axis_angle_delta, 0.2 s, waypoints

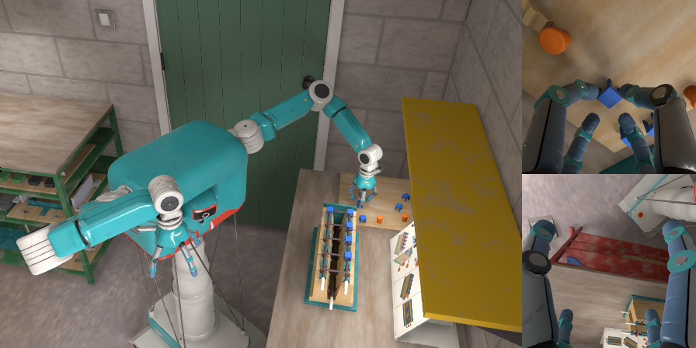R 322 -266 369, 0 1 -100, 0 100 1, 126, tips 0 -73 123, 72 0 123, 0 72 123, -72 0 123. L 369 586 55, -1 0 -100, 82 57 -1, 34, tips 0 24 123, 24 0 123, 0 -24 123, -24 0 123. Base. Camera 1027 -716 1287, -53 58 -62, 73 69 1

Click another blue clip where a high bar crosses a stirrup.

right position: 0.0 0.0 0.0; ring: 0.0 0.0 0.0
left position: 0.1 0.0 -1.4; rotation: 0.16 -0.87 0.47 0.2; gripper: 3.5; thumb: 0.0 0.0 0.0; index: 0.0 0.0 0.0; middle: 0.0 0.0 0.0; ring: 0.0 0.0 0.0
base: 0.0 0.0 0.0
